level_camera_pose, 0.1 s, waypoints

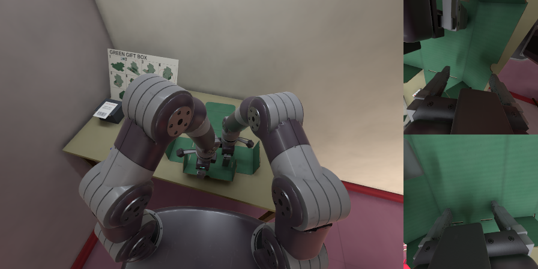R 115 696 407, 0 100 0, 12 0 99, 93. L 2 646 329, -7 99 14, -14 13 -98, 94. Base. Head 6 53. Camera 711, 0 80 61, 100 0 0
R529674352500600500512500599093 L500662332493599514486513402094 B500500500 E500500

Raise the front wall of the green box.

R529676351499600500512500599094 L501661334494599516487515402094 E498500
